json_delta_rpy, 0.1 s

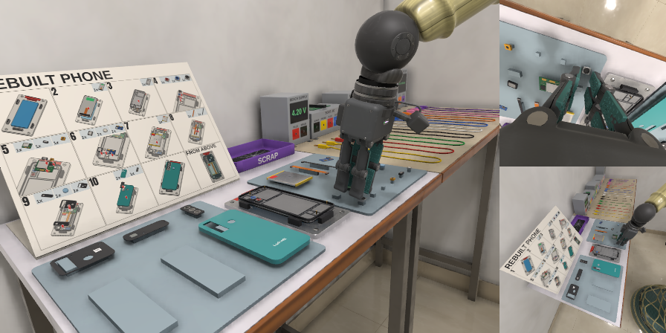R 638 -213 923, 21 -1 -98, 3 100 -1, 19. Camera 370 319 1140, 67 -69 -29, -73 -68 -7

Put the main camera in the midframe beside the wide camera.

{"arm": {"position": {"x": -0.5, "y": 0.3, "z": -2.3}}}
